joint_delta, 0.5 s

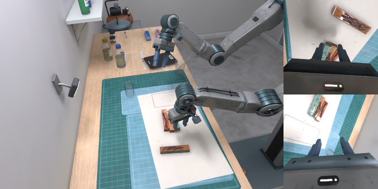R joints 48 4 86 29 -109 74, 740 -194 1162, 36 39 -85, 78 37 50, 55. L joints 45 -15 63 -5 -107 -70, 718 69 986, 1 -9 -100, 98 19 0, 40. Torso joints 868. Camera 960 630 1714, -10 -75 -66, -98 20 -7

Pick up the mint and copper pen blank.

R523438450586571634500 L510468454491525331500
